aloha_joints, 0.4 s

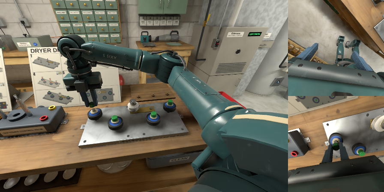R joints 96 24 -81 80 -86 103 -95, 512 -99 104, -1 0 -100, -46 -89 0, 21. L joints -6 131 44 106 141 -104 42, 310 271 302, 0 1 -100, 0 -100 -1, 110. Torso joints 256. Base. Head -37 34. Camera 100 -53 382, 66 -49 -56, -60 -80 0
[-0.107, 2.295, 0.764, 1.851, 2.457, -1.818, 0.730, 1.00, 1.678, 0.413, -1.407, 1.402, -1.498, 1.793, -1.655, 0.19, 0.256, 0.000, 0.000, 0.000, -0.640, 0.600]

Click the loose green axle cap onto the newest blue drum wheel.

[-0.107, 2.295, 0.764, 1.851, 2.457, -1.818, 0.730, 1.00, 1.670, 0.416, -1.411, 1.408, -1.504, 1.785, -1.654, 0.00, 0.256, 0.000, 0.000, 0.000, -0.638, 0.600]
